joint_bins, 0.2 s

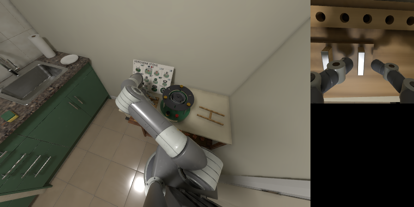R joints -67 70 -42 74 28 66 91, 549 429 859, 0 -7 -100, -3 -100 7, 30, tips 0 -28 176, 30 125 157, 0 26 178, -30 125 157. Torso joints 852. Base. Camera 8 173 1707, 53 12 -84, 23 -97 0

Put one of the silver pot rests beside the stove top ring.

129 130 129 126 129 127 129 35 128 130 128 128 128 128 128 126 128 128 128 128 128 128 128 128
